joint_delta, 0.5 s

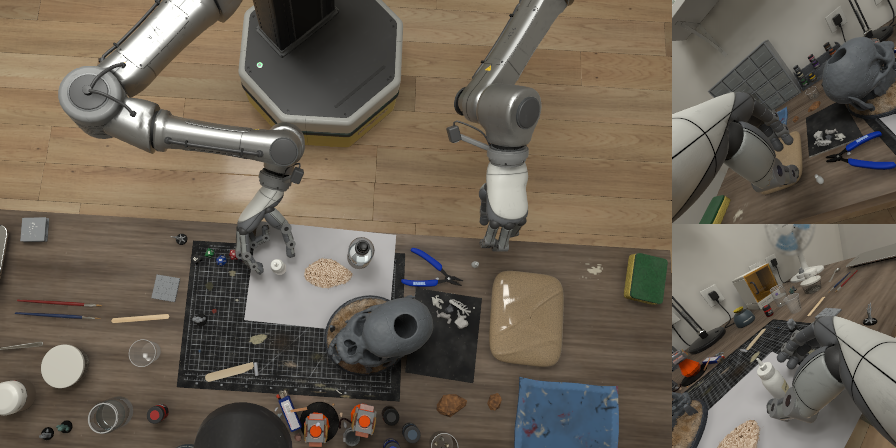R joints 22 94 -27 128 -153 97 -9, 523 -565 48, 81 -26 -53, -31 -95 1, 52, tips 13 17 134, 26 85 136, 7 84 135, -11 43 71. L joints 102 17 -86 73 58 -43 62, 759 -237 152, 25 -18 -95, -76 57 -31, 28, tips 15 -29 134, 25 -73 135, 7 -73 135, -11 -43 71. Torso joints 464. Camera 703 -558 1111, -14 12 -98, 66 75 0

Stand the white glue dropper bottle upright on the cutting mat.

R486614541586603505560501t500500500i500500500m500500500r500500499 L500500500499500500500500t500500500i501500499m500499499r500500499
